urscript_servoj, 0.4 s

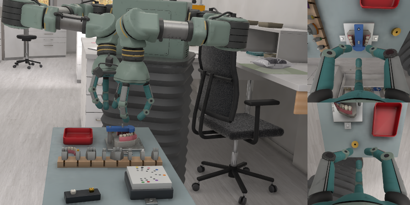R joints 93 27 -97 131 -141 97 -4, 415 -48 80, 30 13 -94, -11 -98 -17, 33, tips 0 -24 147, 21 12 147, -21 13 147. L joints 89 18 -88 86 -128 112 -97, 537 57 88, 0 0 -100, -62 -79 -1, 38, tips 0 28 147, 23 -13 147, -23 -13 147. Torso joints 397. Base. Camera 1608 321 381, -96 -18 -22, -20 98 6
servoj([1.6274, 0.4643, -1.6982, 2.2939, -2.4572, 1.6989, -0.0741]) # right
rq_move(196) # right
set_thumb([0.000, -0.024, 0.147]) # right
set_index([0.021, 0.012, 0.147]) # right
set_middle([-0.021, 0.013, 0.147]) # right
servoj([1.5614, 0.3159, -1.5352, 1.4985, -2.2313, 1.9563, -1.6906]) # left
rq_move(186) # left
set_thumb([0.000, 0.028, 0.147]) # left
set_index([0.023, -0.013, 0.147]) # left
set_middle([-0.023, -0.013, 0.147]) # left
set_torso([0.397])
set_base([0.000, 0.000, 0.0000])

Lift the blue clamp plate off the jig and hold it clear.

servoj([1.5626, 0.4718, -1.6209, 2.2944, -2.5058, 1.7882, 0.2296]) # right
rq_move(224) # right
set_thumb([0.000, -0.016, 0.147]) # right
set_index([0.014, 0.008, 0.147]) # right
set_middle([-0.013, 0.008, 0.147]) # right
servoj([1.5232, 0.3187, -1.5438, 1.4992, -2.2485, 1.9238, -1.6675]) # left
set_thumb([0.000, 0.027, 0.147]) # left
set_index([0.024, -0.013, 0.146]) # left
set_middle([-0.024, -0.013, 0.146]) # left
